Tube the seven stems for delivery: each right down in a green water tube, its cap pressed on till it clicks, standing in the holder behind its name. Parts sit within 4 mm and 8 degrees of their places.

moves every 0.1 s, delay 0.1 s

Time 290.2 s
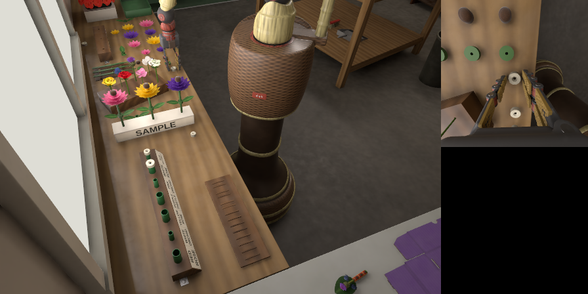C547 R435724607500600500592500539040e473559589

R501499500500500500500
hold
hold
hold
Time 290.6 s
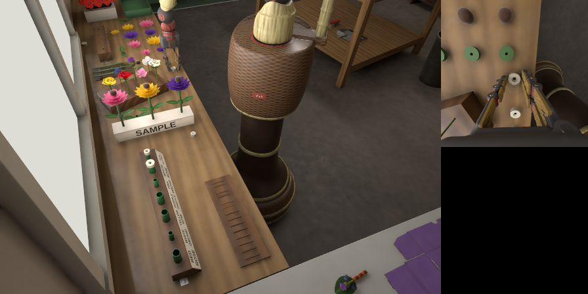C547 R435724608500600500592500539034e473559589

hold
R501498499
hold
R501498499500500500490
hold
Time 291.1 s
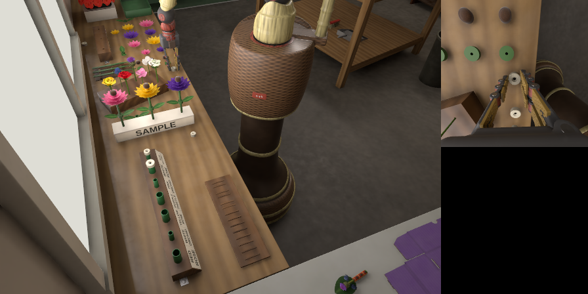C547 R435724607500600500592500539029e473559589

hold
hold
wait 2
R500487499
R500474498
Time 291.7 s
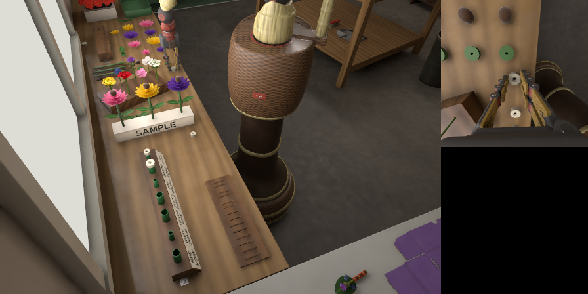C547 R435724607500600500592500539029e473559589

R500455491
R503445482
R503440470
R503444459
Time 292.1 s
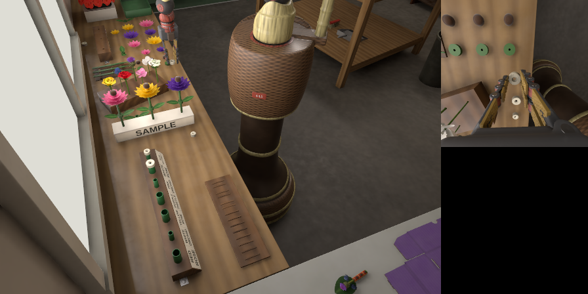C547 R435709604499600500592501539029e479547584

R503450451
R503454447
R504459443
R504462441
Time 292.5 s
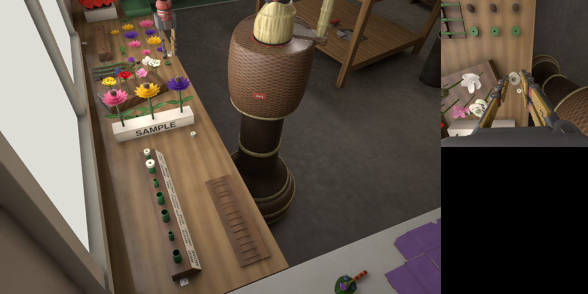C547 R436691589499600501592500539029e489530570

R505466439
R505468437
R505471436
R505473435
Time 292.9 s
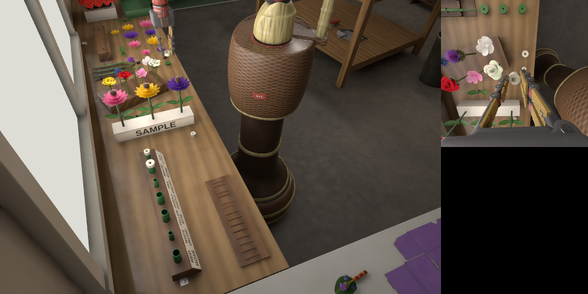C547 R438675562499600501592500539029e498520556

R505476435
R505478434
R505480433
R505481432
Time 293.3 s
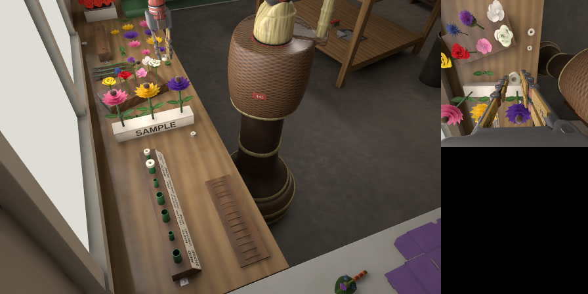C547 R439666536500600501592500539029e505515544

R506484432
R506486432
R505488431
R505490431499500500500
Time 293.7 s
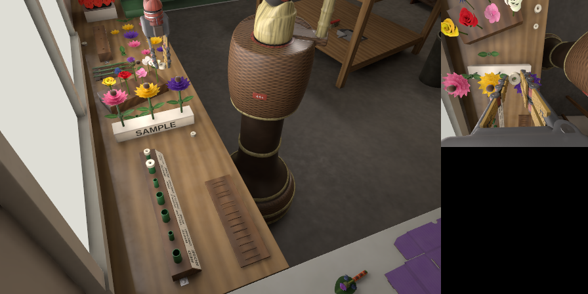C547 R441659509500600501592500539029e508514534

R505492431
R506493430
R506496430
R506498430
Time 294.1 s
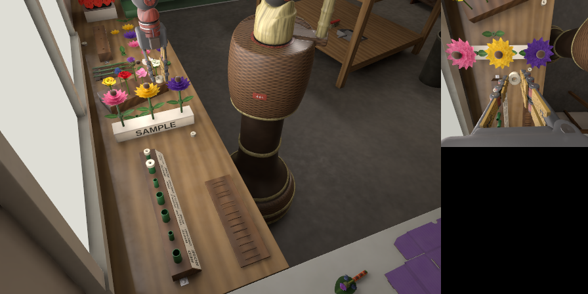C547 R443657485500600501592500539029e508516522

R505501430
R506503430
R506506431
R506508431
